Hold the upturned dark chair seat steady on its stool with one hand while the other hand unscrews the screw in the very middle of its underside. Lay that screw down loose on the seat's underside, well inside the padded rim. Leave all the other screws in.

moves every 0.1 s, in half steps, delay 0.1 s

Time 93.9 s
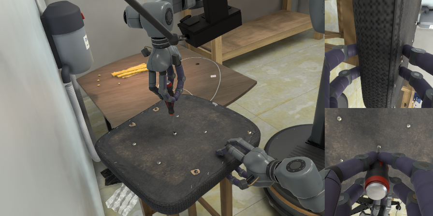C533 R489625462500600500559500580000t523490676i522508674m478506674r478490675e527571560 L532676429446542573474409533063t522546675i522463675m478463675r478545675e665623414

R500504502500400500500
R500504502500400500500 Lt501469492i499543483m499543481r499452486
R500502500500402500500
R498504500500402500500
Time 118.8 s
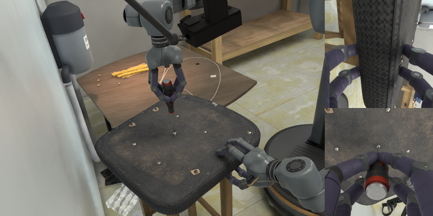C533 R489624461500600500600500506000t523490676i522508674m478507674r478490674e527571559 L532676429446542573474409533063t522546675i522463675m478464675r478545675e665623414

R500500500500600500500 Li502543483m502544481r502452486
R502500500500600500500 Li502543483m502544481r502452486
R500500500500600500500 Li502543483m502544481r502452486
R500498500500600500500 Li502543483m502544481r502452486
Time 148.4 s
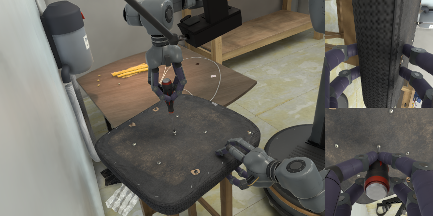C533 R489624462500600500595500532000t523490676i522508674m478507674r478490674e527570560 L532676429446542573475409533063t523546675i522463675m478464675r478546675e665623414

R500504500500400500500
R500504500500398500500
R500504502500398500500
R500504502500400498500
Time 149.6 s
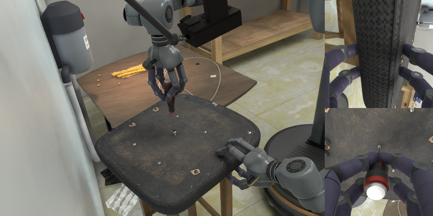C533 R489623461500600500414500551000t523490676i522508674m478507674r478490674e527568560 L532676429446542573475409533063t523546675i522463675m478464675r478546675e665623414

R498504500500400500500
R498504500502400500500
R500504500502400500500
R500504500500400500500e500494502
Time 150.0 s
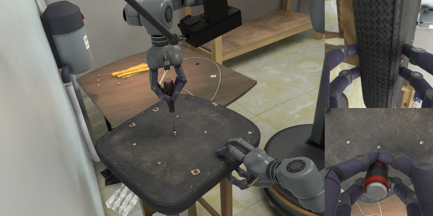C533 R489623462500600500402500478000t523490676i522508674m478507674r478490674e527568560 L532676429446542573475409533063t523546675i522463675m478464675r478546675e665623414

R500504502500402500500
R498504502500434500500
R500504500500474500500
R500504500
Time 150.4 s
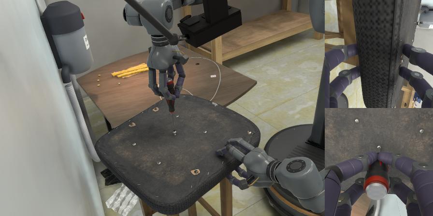C533 R489623462500600500436500423000t523490676i522508674m478507674r478490674e527567560 L532676429446542573475409533063t523546675i522463675m478464675r478546675e665623414

hold
hold
R500502502
R500498500500504500500
R500498500500534500500t499511495i499485493m499487494r499517492
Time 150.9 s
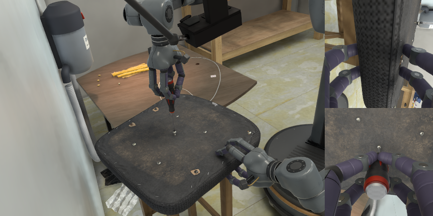C533 R489623462500600500438500422000t523490676i522508674m478507674r478490674e527567560 L532676429446542573475409533063t523546675i522463674m478464675r478546675e665623414

R498498500500574500500
R500498500500596500500
R500498500500600500500
R500498500500600500500
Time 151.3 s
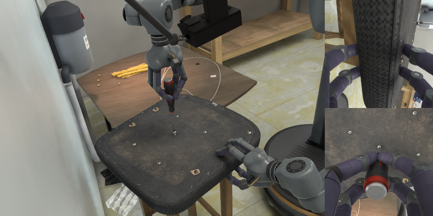C533 R489623462500600500406500467000t523490676i522508674m478507674r478491674e527567560 L532676429446542573475409533063t523546675i522463674m478464675r478546675e665623414

R500498500500600500500
R500500500500600500500
R500500500500600500500e500496502
R500498500500598500500
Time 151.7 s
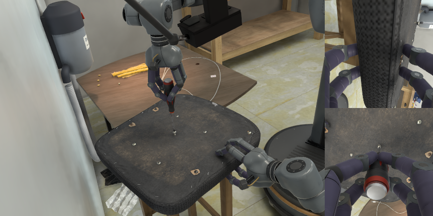C533 R489623462500600500409500541000t523490676i522508674m478507674r478491674e527568560 L532676429446542573475409533063t523546675i522463674m478464675r478546675e665623414

R500498500500598502500
R500500500500600500500
R500500500500600500500
R500498500500600500500
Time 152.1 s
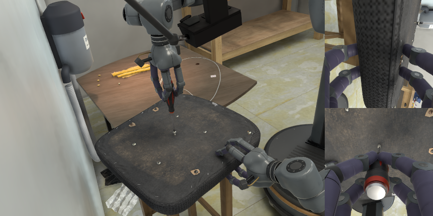C533 R489623462500600500462500592000t523490676i522508674m478507674r478491674e527568560 L532676429446542573475409533063t523546675i522463674m478464675r478546675e665623414

R502498500500600500500
R502500500500600500500
R500500500502600500500
R500498500500598500500
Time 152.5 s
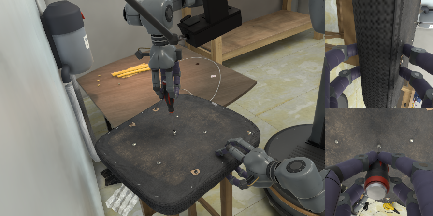C533 R489623462500600500536500593000t523490675i522508674m478507674r478491674e527569560 L532676429446542573475409533063t523546675i522463674m478464675r478546675e665623414

R500498500500598500500
R500500500500600500500
R500500500500600500500
R500500500500600500500 Lt499469492i501543483m501543480
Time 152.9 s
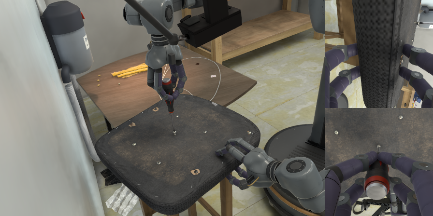C533 R489623462500600500590500543000t523490676i522508674m478507674r478491674e527570560 L532676429446542573475409533063t523546675i522463674m478464675r478546675e665623414

R500498500500600500500e500498500
R500498500500600500500
R500498500500600500500
R502500500500598498500
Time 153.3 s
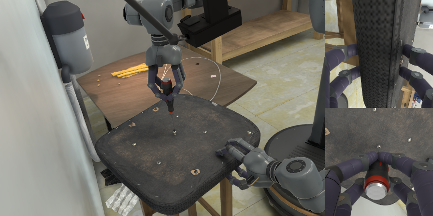C533 R489623462500600500595500469000t523490676i522508674m478507674r478491674e527570560 L532676429446542573475409533063t522546675i522463675m478464674r478546675e665623414

R500500500500598500500
R500500500500600500500
R500498500500600500500
R500498500500600500500
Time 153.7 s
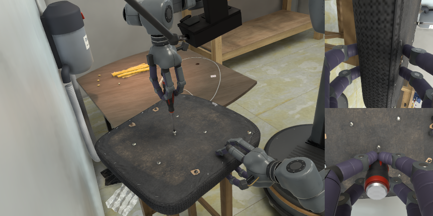C533 R489623462500600500547500412000t523490676i522508674m478507674r478491674e527571559 L532676429446542573475409533063t522546675i522463675m478464674r478546675e665623414

R500502500500600500500
R500502500500586500500
R500502500500516500500
R500504500500440500500e500492504
